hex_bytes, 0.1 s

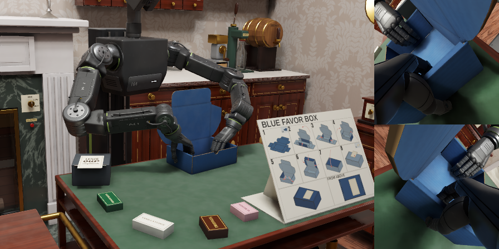R -6 526 1472, -4 100 -3, 77 5 64, 21, tips 13 25 103, 18 58 104, 3 59 104, -10 57 102, -23 60 92. L 155 541 1592, 3 100 1, 80 -3 60, 40, tips 12 -11 104, 17 -63 104, 4 -64 105, -11 -68 102, -23 -70 92. Base. Camera 556, 1 26 97, 100 -4 0

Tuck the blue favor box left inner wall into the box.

8037FF7F27E7800802ED080D8767CC8037C87F88007DC7F68007ED80280080080080080080080080080075F800800800800800800800800800800800800800800800800800800
